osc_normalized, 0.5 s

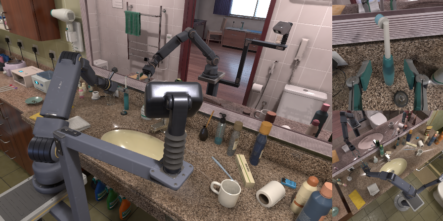R 715 259 1055, 87 -5 -49, -6 -100 0, 57. Camera -128 -589 1594, 74 46 -49, 56 -82 6

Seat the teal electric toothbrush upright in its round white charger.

[0.134, -0.014, -0.075, 0.003, -0.014, -0.002, 0.12]
